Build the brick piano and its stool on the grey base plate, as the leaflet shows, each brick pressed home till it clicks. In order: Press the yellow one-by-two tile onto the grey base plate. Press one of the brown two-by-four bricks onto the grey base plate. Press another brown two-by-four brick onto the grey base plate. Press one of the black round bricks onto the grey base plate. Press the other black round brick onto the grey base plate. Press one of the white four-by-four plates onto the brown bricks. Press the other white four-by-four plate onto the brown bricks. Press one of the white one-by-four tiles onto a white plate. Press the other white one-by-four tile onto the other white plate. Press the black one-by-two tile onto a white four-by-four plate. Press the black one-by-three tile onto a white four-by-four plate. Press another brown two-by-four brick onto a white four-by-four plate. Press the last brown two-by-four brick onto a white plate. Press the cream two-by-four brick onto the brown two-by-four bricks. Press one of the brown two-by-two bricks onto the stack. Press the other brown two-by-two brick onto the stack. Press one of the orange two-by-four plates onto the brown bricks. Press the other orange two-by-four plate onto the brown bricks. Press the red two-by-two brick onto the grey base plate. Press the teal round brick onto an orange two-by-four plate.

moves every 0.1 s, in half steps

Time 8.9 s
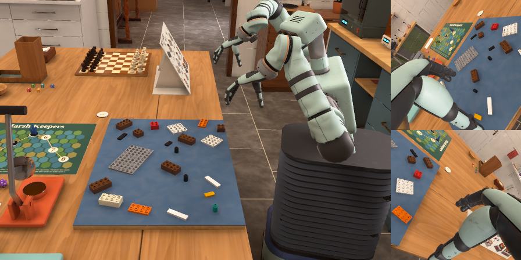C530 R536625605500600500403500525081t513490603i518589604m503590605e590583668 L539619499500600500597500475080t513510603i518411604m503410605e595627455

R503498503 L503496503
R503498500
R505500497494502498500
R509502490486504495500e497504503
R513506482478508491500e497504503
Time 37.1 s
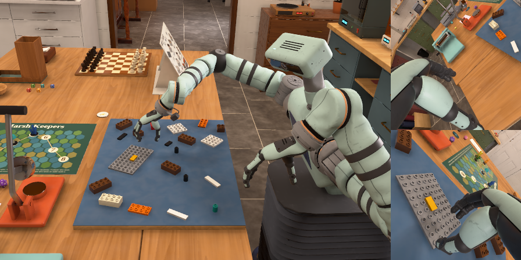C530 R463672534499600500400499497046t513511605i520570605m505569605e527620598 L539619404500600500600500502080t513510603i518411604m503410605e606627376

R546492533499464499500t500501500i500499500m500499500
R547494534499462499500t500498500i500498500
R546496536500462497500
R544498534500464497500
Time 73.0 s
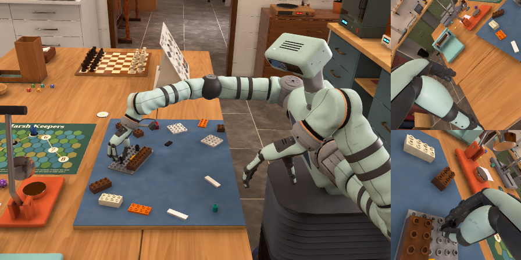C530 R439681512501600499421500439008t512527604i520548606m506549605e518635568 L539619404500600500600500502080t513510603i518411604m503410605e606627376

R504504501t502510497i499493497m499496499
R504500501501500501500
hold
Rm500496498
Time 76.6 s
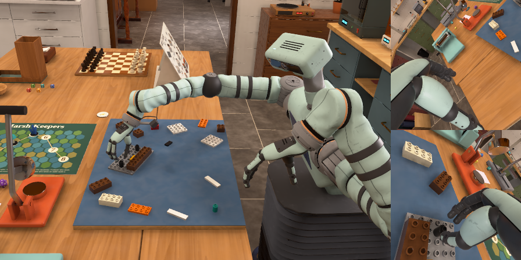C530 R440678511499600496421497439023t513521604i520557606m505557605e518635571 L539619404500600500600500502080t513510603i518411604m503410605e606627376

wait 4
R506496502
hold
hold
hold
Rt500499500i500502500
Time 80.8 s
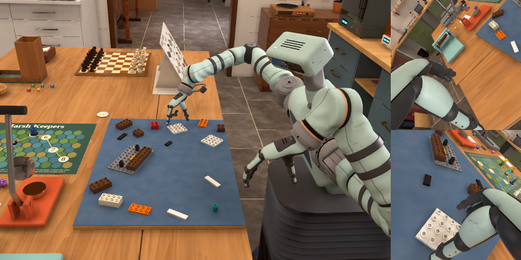C530 R487680582511598482411501453055t512494604i513585605m505537562e565624637 L539618404500600500600500502080t513510603i518411604m503410605e606627376

R499496499
hold
hold
hold
R501514501
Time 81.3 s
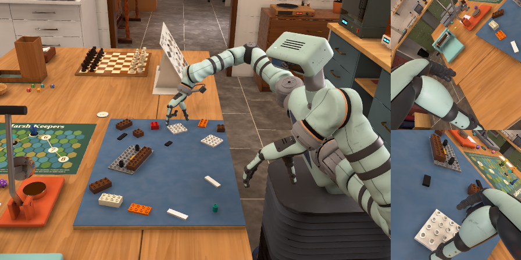C530 R486680581511598482412501453055t512494604i513585605m505537562e565624637 L539618404500600500600500502080t513510603i518411604m503410605e606627376

R500530500501500501500
R500530500
R501524501
R501516501
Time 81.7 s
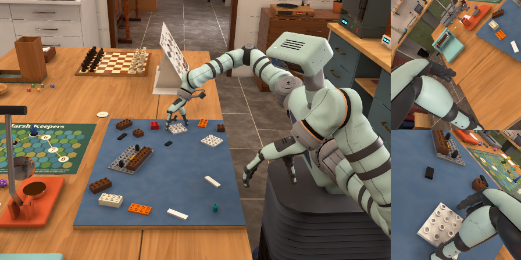C530 R486686582510598482412501453055t512494604i513585605m505537562e564626637 L539618404500600500600500502080t513510603i518411604m503410605e606627376

R503510500
R503504500
hold
Ri500499501
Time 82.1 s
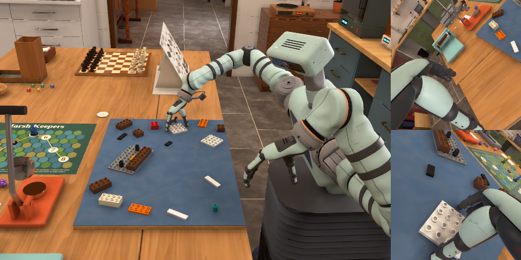C530 R486687582510598482411501454055t512494604i512585605m505537562e563627637 L539618404500600500600500502080t513510603i518411604m503410605e606627376

Rt501501500
R501504501t500503500i500496500
R501506501t500506498i500495499
R501510501t500506497i500495498
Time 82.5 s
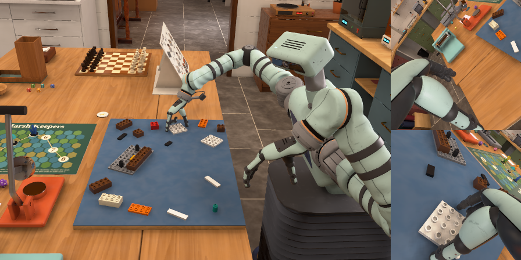C530 R486687582510598482411500453056t512493603i513585604m505537562e563627637 L539618404500600500600500502080t513510603i518411604m503410605e606627376

R503512500t500509495i500491495
R501514501t500510495i500490495
R500516500t500511494i500490495
R500514500t499511493i500491495
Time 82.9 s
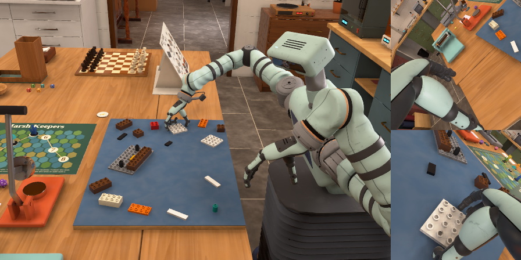C530 R486688582511598483412501453047t514499598i513580598m505537562e563627637 L540618404500600500600500502080t513510603i518411604m503410605e606627376

Rt499511493i500491495
Rt499508495i500490495
Rt500503500i500493501
Rt499505501i500489502m500500498
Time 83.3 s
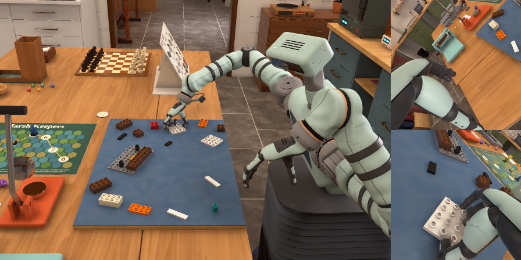C530 R486690581510598482412501453037t514507592i513578593m505537562e563628637 L539619404500600500600500502080t513510603i518411604m503410605e606627376

Rt499504502i500490503m500500497
hold
Ri501490501m500500498
R503504503m500500498
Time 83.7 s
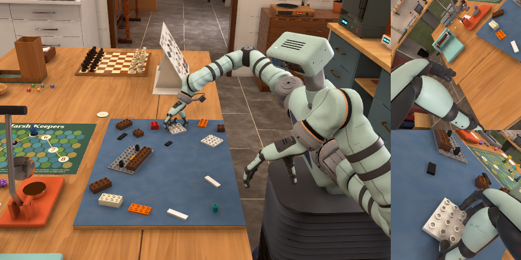C530 R486689581510598482411500453038t513507594i512577595m505537559e563627637 L539618404500600500600500502080t513510603i518411604m503410605e606627376

R503494503
R503482503
R504472501
R504464501
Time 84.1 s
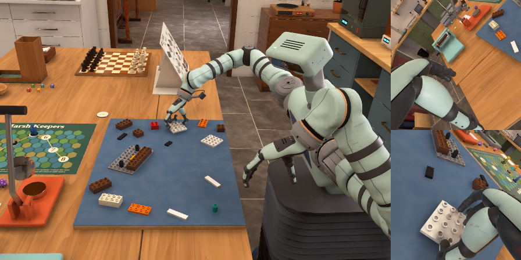C530 R486685582510598482411501454036t513507594i513573596m505537558e564626637 L539618404500600500600500502080t513510603i518411604m503410605e606627376

R503446500t500506499i500493500m500500499
R498432493500502500500
R483438471499514501500t501508499i501492499m500500498
R469452448499526501500
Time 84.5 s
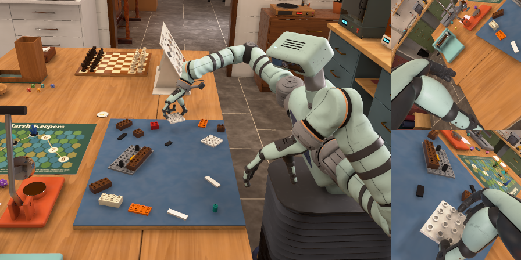C530 R483673577508598481408500460036t513507594i513573596m505537556e563623636 L539618404500600500600500502080t513510603i518411604m503410605e606627376

R462468434499532501500t500509499i501490499m500501498e447492469
R461480433499532501500t500510499e441492464
R462486434499532501500t500511498i501489498m500501498e440496460
R462492434497534503500e438494453
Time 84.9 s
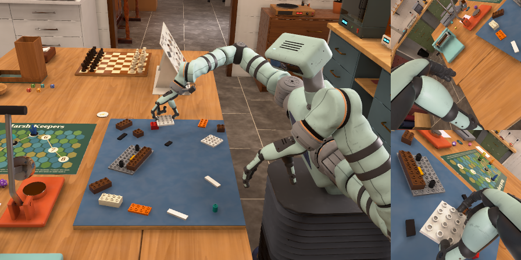C530 R474669562503598479401500484036t513507594i513573596m505538554e551622629 L539618404500600500600500502080t513510603i518411604m503410605e606627376

R464496433497534503500e439500451
R465498434496532502500e437500441
R462502434496532502500
R461502436496534502500
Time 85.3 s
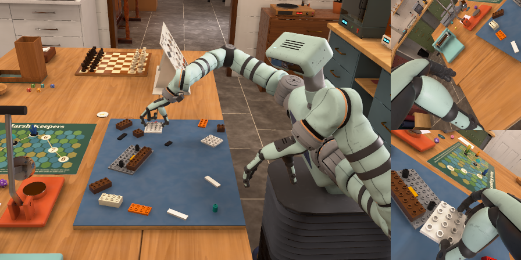C530 R465669547497597476400499510036t513507594i513574596m505538554e538621616 L539618404500600500600500502080t513510603i518411604m503410605e606627376

R461510436494534500500
R462514434494532500500
R467522441496530502500
R472528451496526502500
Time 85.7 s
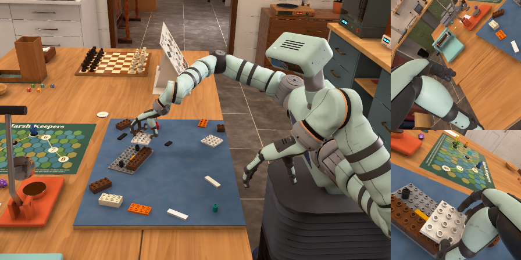C530 R456673533491596474406500533036t513507594i513574596m505538554e527622600 L539619404500600500600500502080t513510603i518411604m503410605e606627376

R481530470496516502500
R494530489
R500518500
hold
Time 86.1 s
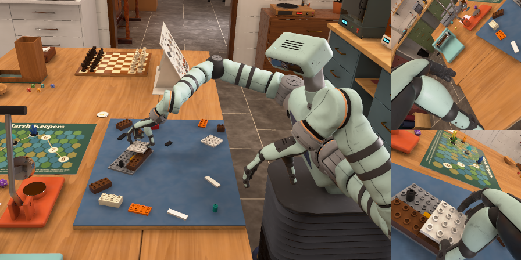C530 R454678530490596473407501537036t513507594i513574596m505538554e524625594 L539618404500600500600500502080t513510603i518411604m503410605e606627376

hold
R504498501
hold
R503498503500502500500
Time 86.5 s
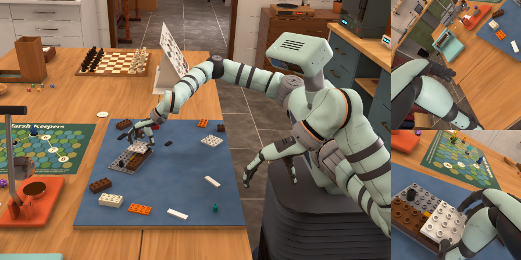C530 R454678530489596473407500537036t513507594i513574596m505538554e524625594 L539619404500600500600500502080t513510603i518411604m503410605e606627376

R503504503503504503500
R504508501504504504500
R504506501504504501500
R501502501
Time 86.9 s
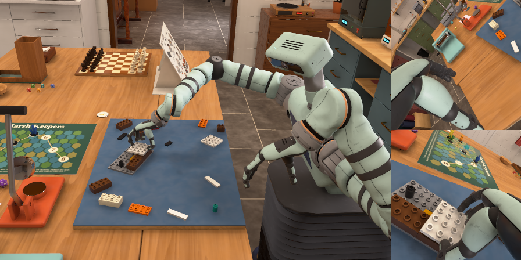C530 R454680530487596476408498540036t513507594i513574596m505538554e523626593 L539619404500600500600500502080t513510603i518411604m503410605e606627376

R501500501
R503500503
R503500503
R501500501
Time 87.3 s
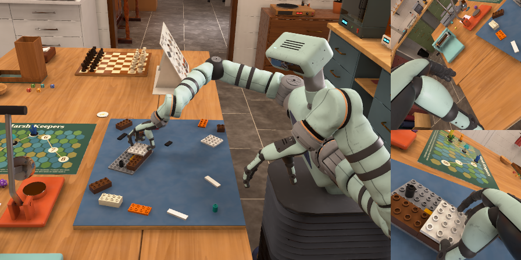C530 R454681530487596476408498540036t513507594i513574596m505538554e523626593 L539618404500600500600500502080t513510603i518411604m503410605e606627376

R501502501
Rt501511500i500488498m500500499
R501504501
R501506501
hold
R501506501500500500500
hold
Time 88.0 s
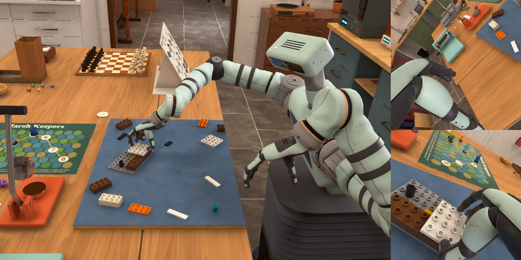C530 R454681530487596476408498540036t513507594i513574596m505538553e523626593 L539618404500600500600500502080t513510603i518411604m503410605e606627376

hold
R501502501t500505500i500494499
R501500501t499500500i500500501
R501498501t500499501i500501501
Rt500499502i500502503
R503492500t499498504i500503504
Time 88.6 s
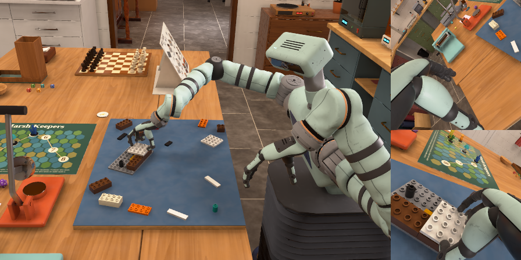C530 R454681530487596476408498540038t513506595i513575597m505538553e523626593 L539619404500600500600500502080t513510603i518411604m503410605e606627376

R503484500t500497504i500504504
R501478501t500494507i500503506m500499504
R503476503i500503504m500498506
R503484503i500501502m500498506
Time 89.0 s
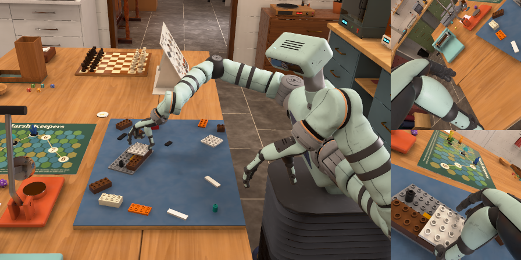C530 R454677530487596476408498540046t512500602i513580604m505537556e524624593 L539618404500600500600500502080t513510603i518411604m503410605e606627376

Rm500500505
Rt500499500m500501504
hold
hold
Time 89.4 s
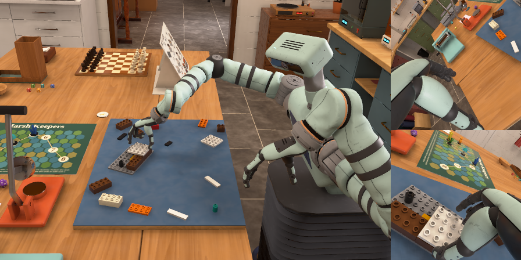C530 R454677530487596476408498540047t512499603i513580604m505537562e524624593 L539618404500600500600500502080t513510603i518411604m503410605e606627376

Rm500500501
R503496503
hold
R503498503
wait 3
R504498504504500498500t501503496i500495493
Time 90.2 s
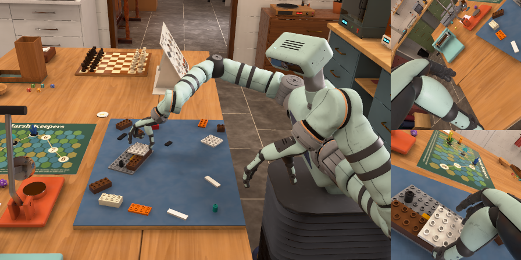C530 R455677530488596476408498540047t512499603i513580604m505537562e524624593 L539618404500600500600500502080t513510603i518411604m503410605e606627376

R504500504510500495500t501509490i500489487
R506500502511500494500t500512488i500489488
R507500501511500494500t500511491i501490493
R506500502512500492500t500510496i501490499
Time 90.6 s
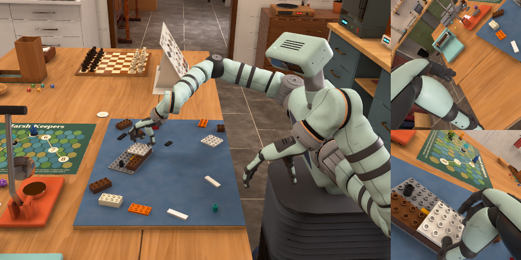C530 R455677531492599485408499540026t513512591i513565591m505537562e523623590 L539619404500600500600500502080t513510603i518411604m503410605e606627376

R504500504514500494500t501511499i501489500
R507502504512500495500t500503500i500499500e496492480
R507500504511500494500t501507498i501495497m500500498
R506500502511500494500t500499500i500498500m500499500
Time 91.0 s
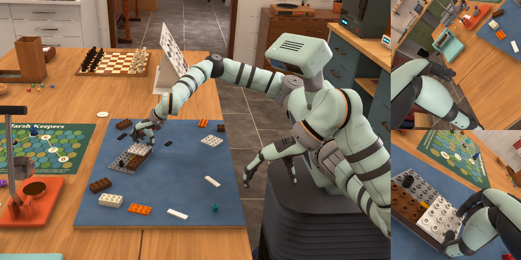C530 R456678532497600494408500540015t514520590i514558590m505537561e522621587 L539619404500600500600500502080t513510603i518411604m503410605e606627376

R504500501511500494500t501500500m500500501
R503502503508500497500t500501501m500500501
R501502501505500497500t500502500i500499500
R501502501t500508498i501491497m500500498
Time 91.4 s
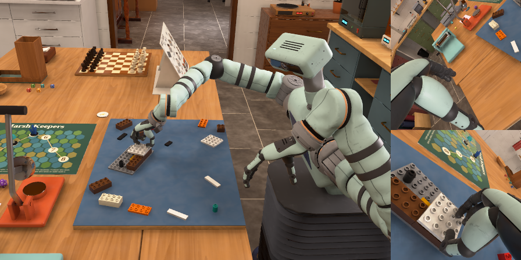C530 R457679531501600500408501540013t514521591i514556591m505536562e522621583 L539619404500600500600500502080t513510603i518411604m503410605e606627376

R501502501t500502500i500499500m500501500
R503504503t500504499i500497499m500500499
R503504503t500498501i499504502m500500501
R503506503
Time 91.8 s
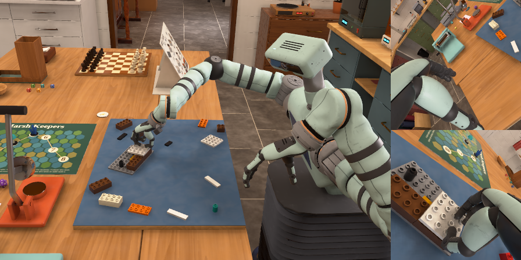C530 R457681532501600500408501540008t514524590i515553591m505537562e521622583 L539618404500600500600500502080t513510603i518411604m503410605e606627376

R501508501
R501512501i499503501
R501514501
R500518503i499504502
